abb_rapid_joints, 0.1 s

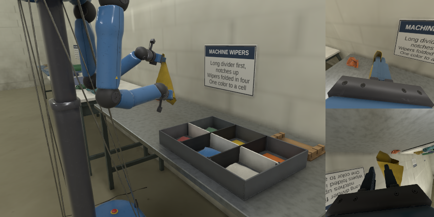R joints -20 -18 108 47 -35 -53, 442 19 172, 61 68 -41, -74 67 0, 28. L joints -26 -7 130 -54 -67 -146, 527 183 378, 88 40 -24, 36 -91 -20, 2. Torso joints 815. Base. Camera -270 -1125 512, 49 82 -29, 85 -52 -5
T_ROB_R: MoveAbsJ [-20.4,-18.1,107.5,46.7,-35.4,-52.6], vmax, fine, tool0;
T_ROB_R: g_MoveTo 27.8;
T_ROB_L: MoveAbsJ [-26.0,-7.5,129.6,-54.4,-66.8,-146.4], vmax, fine, tool0;
T_ROB_L: g_MoveTo 1.9;
Set_torso [815.5];
Set_base [0.0,0.0,0.0];

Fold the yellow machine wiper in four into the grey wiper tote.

T_ROB_L: MoveAbsJ [-26.0,-7.5,129.6,-54.5,-66.9,-146.5], vmax, fine, tool0;
T_ROB_L: g_MoveTo 0.2;
Set_base [0.0,-0.1,0.0];
